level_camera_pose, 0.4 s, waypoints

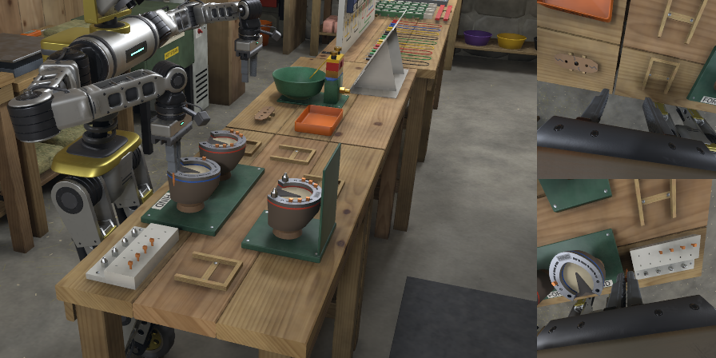R -202 606 1279, 0 100 0, -31 0 -95, 5. L -49 590 1930, 0 100 0, -34 0 -94, 60. Base. Camera 1653, 1 44 90, 100 -2 0
R450652570500600500469500405005 L488648733500600500466500406060 B500500500

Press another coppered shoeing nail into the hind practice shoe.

R466648604500600500469500405000 L488647733500600500466500406060
